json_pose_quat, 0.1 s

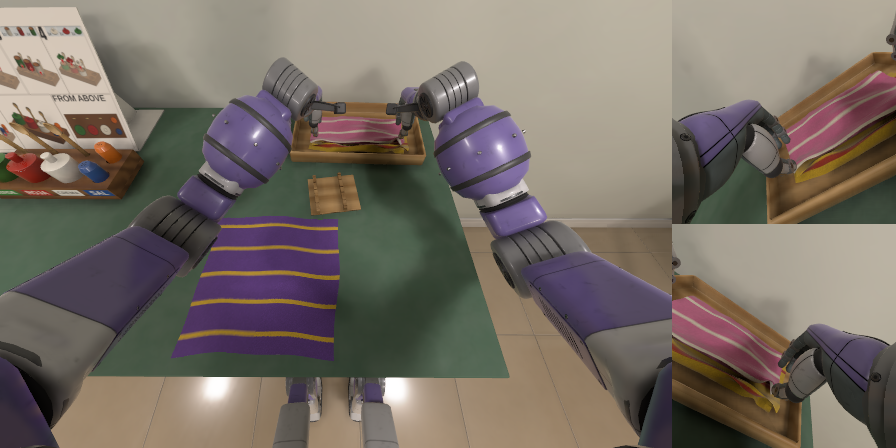R 668 -170 73, 21 -1 -98, 98 -4 21, 27, tips 15 26 124, 21 68 125, 4 68 125, -13 68 122. L 676 52 73, 21 -1 -98, -98 4 -21, 27, tips 15 -26 125, 21 -68 126, 4 -68 125, -13 -68 122. Base. Head 0 60. Camera 161 0 450, 50 0 -87, 0 -100 0
{"right": {"position": [0.668, -0.170, 0.073], "rotation": [0.076, 0.717, 0.689, 0.074], "gripper": 0.027, "thumb": [0.015, 0.026, 0.124], "index": [0.021, 0.068, 0.125], "middle": [0.004, 0.068, 0.125], "ring": [-0.013, 0.068, 0.122]}, "left": {"position": [0.676, 0.052, 0.073], "rotation": [0.074, -0.687, 0.718, -0.078], "gripper": 0.027, "thumb": [0.015, -0.026, 0.125], "index": [0.021, -0.068, 0.126], "middle": [0.004, -0.068, 0.125], "ring": [-0.013, -0.068, 0.122]}, "base": [0.000, 0.000, 0.000], "head": [0.000, 1.048]}

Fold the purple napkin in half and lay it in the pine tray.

{"right": {"position": [0.667, -0.170, 0.075], "rotation": [0.074, 0.717, 0.689, 0.072], "gripper": 0.028, "thumb": [0.015, 0.025, 0.124], "index": [0.021, 0.069, 0.125], "middle": [0.004, 0.069, 0.125], "ring": [-0.013, 0.070, 0.122]}, "left": {"position": [0.676, 0.052, 0.075], "gripper": 0.028, "thumb": [0.015, -0.025, 0.125], "index": [0.021, -0.069, 0.126], "middle": [0.004, -0.069, 0.125], "ring": [-0.013, -0.069, 0.122]}}
